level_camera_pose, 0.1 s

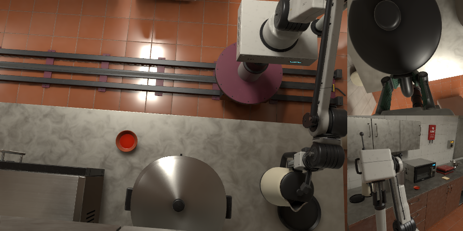R 438 1146 30, -2 99 -11, -99 -1 14, 4. Base. Camera 1378, -1 98 20, 100 1 0
R610787258498599489401499514004 B500500500

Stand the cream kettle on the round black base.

R621786246498599486401500514000
